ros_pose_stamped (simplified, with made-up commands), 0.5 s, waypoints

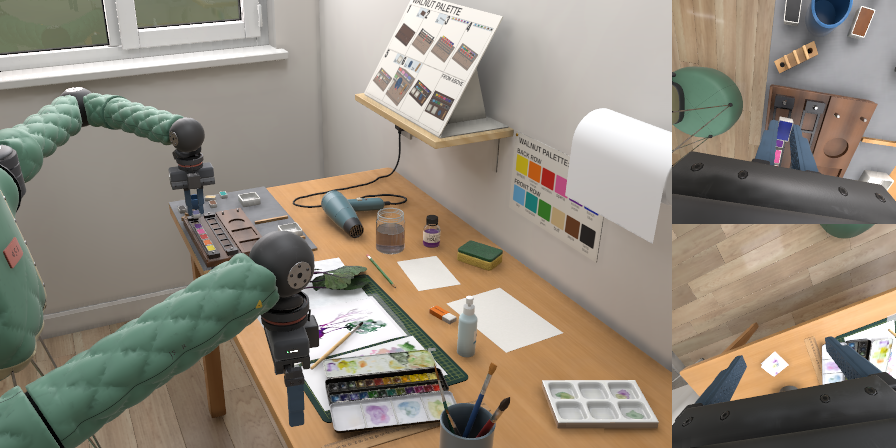R 607 -608 191, 0 0 -100, 0 100 0, 110. L 528 356 71, 0 0 -100, 100 9 0, 18. Base. Camera 484 -1450 857, 21 88 -43, 97 -24 -2
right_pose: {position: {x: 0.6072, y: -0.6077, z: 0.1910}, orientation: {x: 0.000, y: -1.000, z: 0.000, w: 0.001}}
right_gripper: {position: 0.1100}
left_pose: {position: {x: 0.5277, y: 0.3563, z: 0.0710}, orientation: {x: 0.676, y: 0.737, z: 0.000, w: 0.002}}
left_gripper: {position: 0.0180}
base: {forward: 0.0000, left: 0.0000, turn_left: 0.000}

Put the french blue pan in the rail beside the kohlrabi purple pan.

right_pose: {position: {x: 0.6080, y: -0.6077, z: 0.1904}, orientation: {x: 0.000, y: -1.000, z: -0.001, w: 0.001}}
left_pose: {position: {x: 0.5241, y: 0.3574, z: 0.0552}, orientation: {x: 0.652, y: 0.758, z: 0.000, w: 0.001}}
left_gripper: {position: 0.0000}
